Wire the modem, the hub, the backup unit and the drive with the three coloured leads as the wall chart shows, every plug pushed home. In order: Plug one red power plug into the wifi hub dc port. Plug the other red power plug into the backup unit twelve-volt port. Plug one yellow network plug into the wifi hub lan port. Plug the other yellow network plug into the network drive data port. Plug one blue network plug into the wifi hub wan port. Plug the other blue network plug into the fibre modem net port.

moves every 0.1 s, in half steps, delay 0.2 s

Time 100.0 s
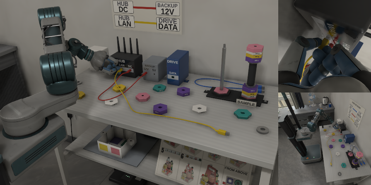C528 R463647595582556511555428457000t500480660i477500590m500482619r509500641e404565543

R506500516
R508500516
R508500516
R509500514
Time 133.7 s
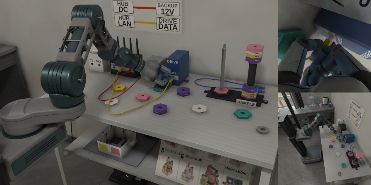C528 R526648558582555514556427460000t500483659i478500587m500482615r511500639e448560516

R499500496
hold
R500498498
hold
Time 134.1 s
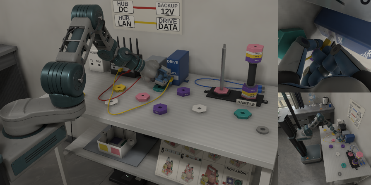C528 R526649558582555514556427460000t500483659i478500587m500482615r511500639e448559515

hold
hold
R500502500
R500502502
R501502504
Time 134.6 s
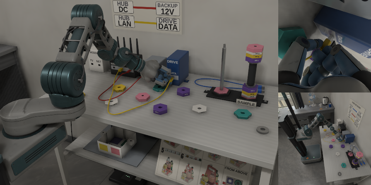C528 R527648557582555514556427460000t500483659i478500587m500482615r511500639e448559515

R501500504
R503500505
R504502507
R504502509
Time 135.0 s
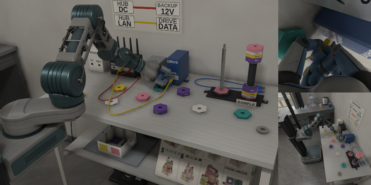C528 R527649558582555514556427460000t500483659i478500587m500482615r511500639e448560516

R505502512
hold
R504502509
hold
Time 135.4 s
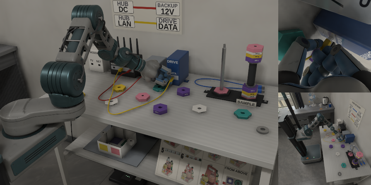C528 R527649559582555514556427460000t500483659i478500587m500482615r511500638e448560516

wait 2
R504500507
R506500508
R508500510
R509502513
R511502515
